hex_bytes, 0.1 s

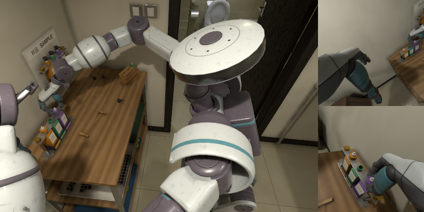R -573 781 754, 1 100 -2, -91 0 -41, 25, tips 21 34 153, 33 79 155, 9 78 154. L -404 455 276, 0 100 0, 98 0 -20, 119, tips 21 14 152, 30 -130 154, 6 -130 154. Base. Camera 1761, 1 70 71, 100 -1 0

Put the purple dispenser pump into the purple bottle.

800800800800800800E7E7F379981A80D84D82680081A819800800800800800800000800800800800800800800800800800800800
